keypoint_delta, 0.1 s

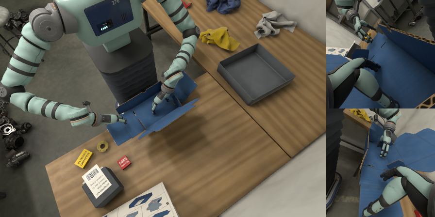R -289 831 354, -1 99 17, 100 0 5, 81, tips 13 -9 104, 18 87 105, 3 87 105. L -67 857 448, 5 100 -8, 75 2 66, 81, tips 13 11 102, 18 -90 104, 3 -90 104. Base. Camera 1710, -6 89 45, 100 6 0

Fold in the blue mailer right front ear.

R460505531510503489501499487t500503501i500497501m500497500 L500509500496499497508501508t501494501i500500500m501510503 B500500500
